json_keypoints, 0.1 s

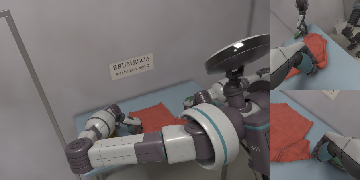R 578 -119 25, 0 -1 -100, 99 -11 0, 0, tips 18 58 152, 29 64 155, 5 61 155. L 622 275 27, -1 -1 -100, 8 100 -1, 0, tips 21 -46 154, 30 -64 155, 6 -61 153. Base. Camera -385 609 1030, 80 -30 -53, -42 -90 -13
{"right": {"points": [577.4, -118.2, 144.8, 567.9, -117.8, 24.8, 587.8, -120.1, 24.8], "thumb": [17.9, 57.8, 151.6], "index": [28.8, 64.1, 154.5], "middle": [5.2, 60.9, 154.9]}, "left": {"points": [622.7, 276.5, 147.4, 622.7, 284.8, 27.3, 621.0, 264.9, 27.6], "thumb": [20.6, -46.0, 154.2], "index": [29.6, -63.8, 155.3], "middle": [6.2, -61.2, 153.0]}, "base": [0.0, 0.0, 0.000]}

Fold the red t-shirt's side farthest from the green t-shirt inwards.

{"right": {"points": [576.2, -117.7, 145.0, 566.6, -117.2, 25.0, 586.4, -119.4, 25.0], "thumb": [23.1, 68.2, 145.4], "index": [29.4, 53.8, 149.5], "middle": [6.1, 57.1, 151.7]}, "left": {"points": [624.5, 276.3, 147.3, 624.1, 285.5, 27.2, 622.3, 265.6, 27.4], "thumb": [25.3, -83.7, 137.5], "index": [28.4, -39.1, 144.2], "middle": [6.8, -52.9, 148.3]}, "base": [-0.1, 0.0, 0.000]}
